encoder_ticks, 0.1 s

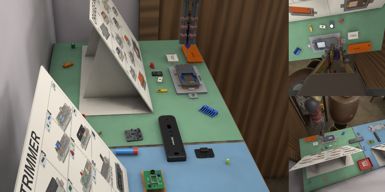R joints 55 16 32 94 0 37 -37, 342 -445 921, 0 0 -100, -32 -95 0, 14. Torso joints 246. Base. Camera 839 571 1418, -29 -80 -53, -94 33 2
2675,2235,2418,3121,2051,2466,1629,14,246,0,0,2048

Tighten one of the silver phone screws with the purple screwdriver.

2678,2237,2419,3119,2051,2465,1962,5,246,0,0,2048
